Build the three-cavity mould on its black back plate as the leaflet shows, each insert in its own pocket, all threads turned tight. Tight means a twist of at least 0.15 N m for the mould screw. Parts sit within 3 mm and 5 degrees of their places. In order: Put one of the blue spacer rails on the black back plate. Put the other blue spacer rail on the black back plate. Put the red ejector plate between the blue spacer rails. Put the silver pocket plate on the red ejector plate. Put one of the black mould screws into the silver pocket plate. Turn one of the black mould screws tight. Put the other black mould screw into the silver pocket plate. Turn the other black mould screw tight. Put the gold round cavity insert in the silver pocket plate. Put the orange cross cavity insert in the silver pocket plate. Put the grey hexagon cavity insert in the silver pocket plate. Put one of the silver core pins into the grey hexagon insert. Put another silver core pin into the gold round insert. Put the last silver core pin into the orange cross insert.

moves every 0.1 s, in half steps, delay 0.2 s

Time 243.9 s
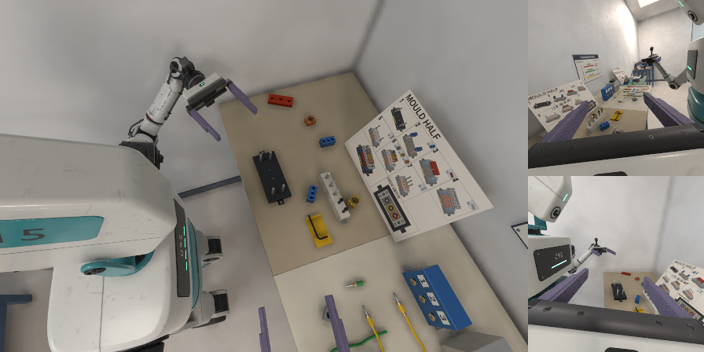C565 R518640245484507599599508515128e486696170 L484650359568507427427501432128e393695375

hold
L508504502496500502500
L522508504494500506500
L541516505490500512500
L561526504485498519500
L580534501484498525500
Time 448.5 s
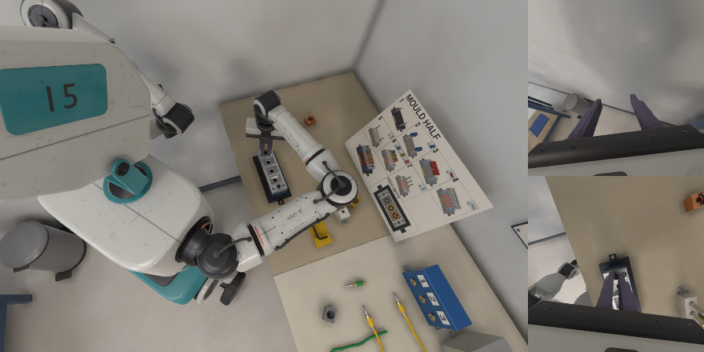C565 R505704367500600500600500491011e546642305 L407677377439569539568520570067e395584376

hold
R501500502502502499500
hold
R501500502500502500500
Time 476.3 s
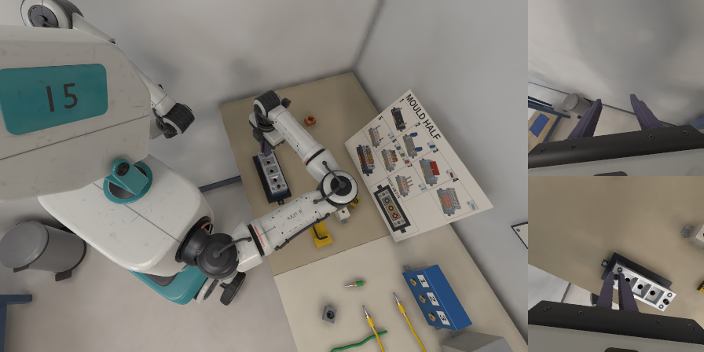C565 R505704368500600500560500420011e546642305 L407677377439569539568520570067e395584376

R500500500500504500500
hold
hold
hold
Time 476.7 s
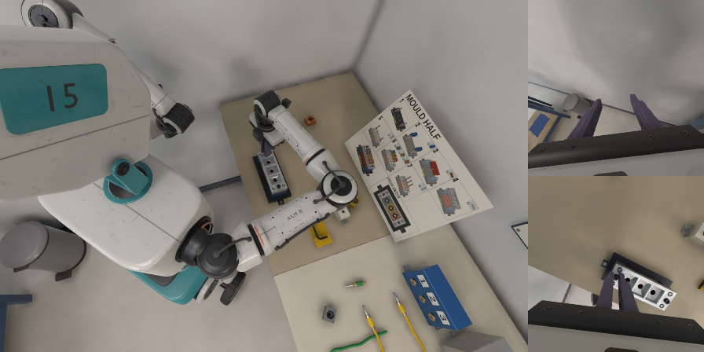C565 R505704368500600500559500419011e546642305 L407677377439569539568520570067e395584376

R500500500500504500500
hold
hold
R500500500500502500511
R500498500
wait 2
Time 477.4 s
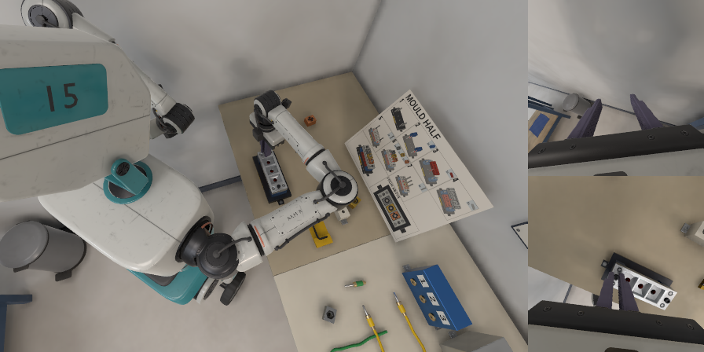C565 R505704368500600500558500419011e546642305 L407677377439569539568520570067e395584376

hold
hold
hold
hold
R500484500
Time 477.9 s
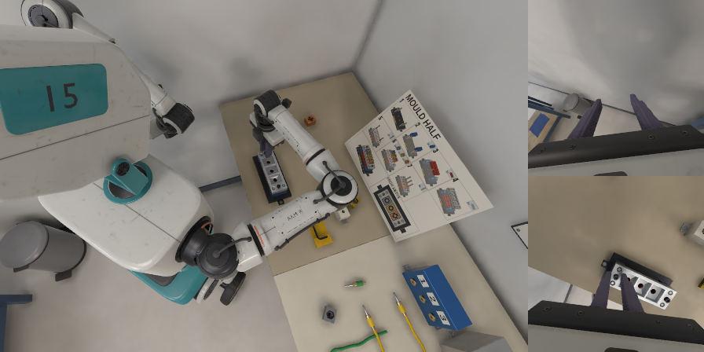C565 R505704368500600500558500418022e546642305 L407677377439569539568520570067e395584376

R505468497502500499532
R526458489503498496500
R550458475505498493500
R573464463509496491500
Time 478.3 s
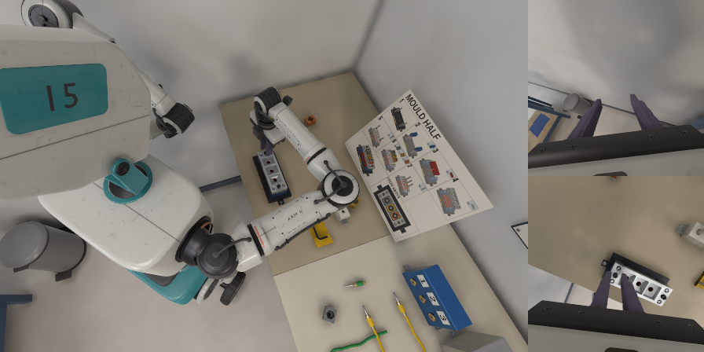C565 R507698366501600501558500419022e547639303 L406677377439569539568520570067e395584376

R589474455510494488500
R596484451509494486500e529490410
R596490451509494486500
R597494453509496486500
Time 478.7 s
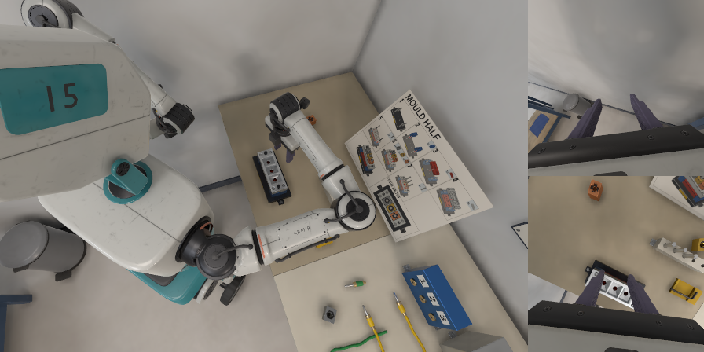C565 R528692356511599510562501421054e554636286 L407677377439569539568520570067e395584376

R597498453509496486500
R596502451511494487500
R596504451511494487500
R596508451510494485500
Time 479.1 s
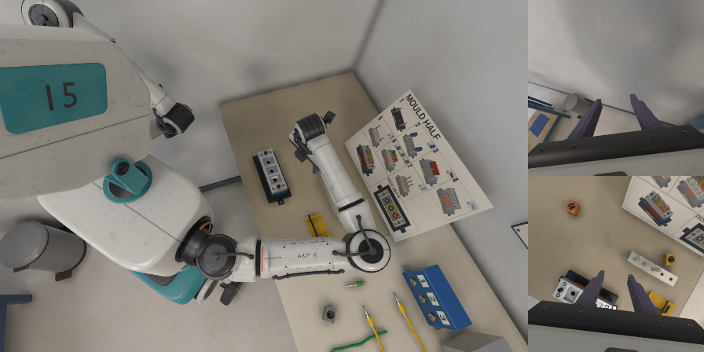C565 R547692346519597517565501424054e556639264 L407677377439569539568520570067e395584376

R595514454510496485500
R595518454511496487500
R593524453510494488500
R589534455510494488500
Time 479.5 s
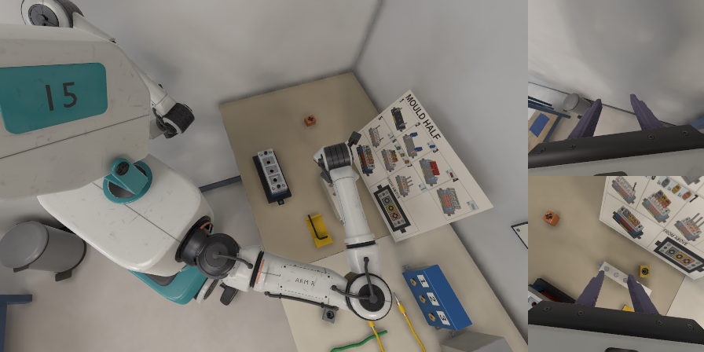C565 R571695334528592527568500427054e553642244 L407677377439569539568520570067e395584376

R580544459510496490500
R557548472507498492500
R532548483504500495500
R512534493
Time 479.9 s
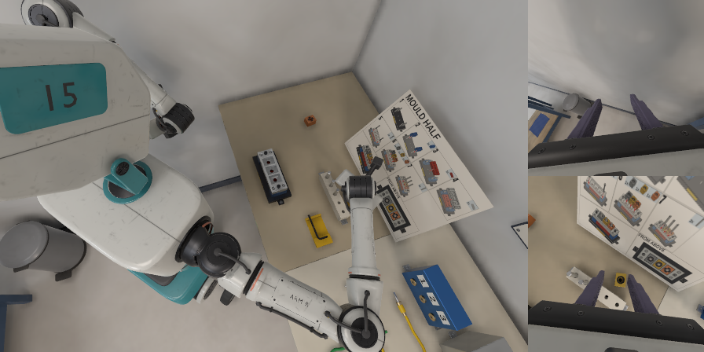C565 R585704327533589533570500429054e548643231 L407677377439569539568520570067e395584376

R502520499
R500508500
R498504501
hold
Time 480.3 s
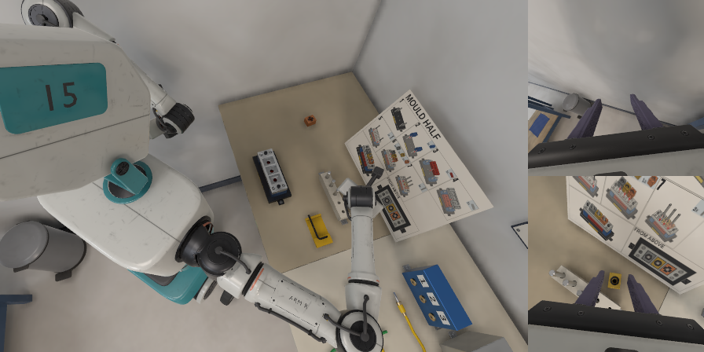C565 R587709326534588534570500429054e547644230 L407677377439569539568520570067e395584376

hold
hold
R500508500
R500514500
R499518498
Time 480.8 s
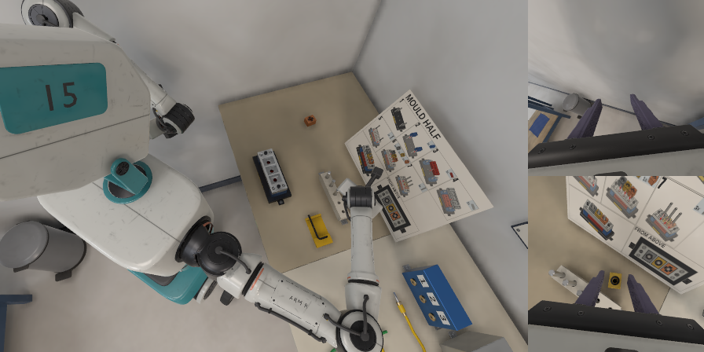C565 R586709326534588534570500429054e547644230 L407677377439569539568520570067e395584376

R497518499499498498500
R498522501
R500526500500500500465
R502520499
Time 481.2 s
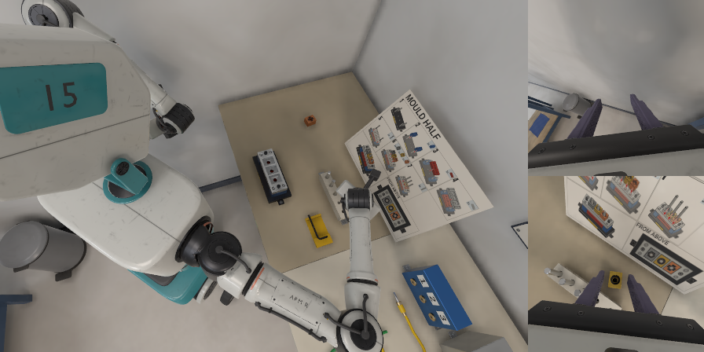C565 R586713326534588534571500429054e547644231 L407677377439569539568520570067e395584376

R500510500
hold
R500502500
hold
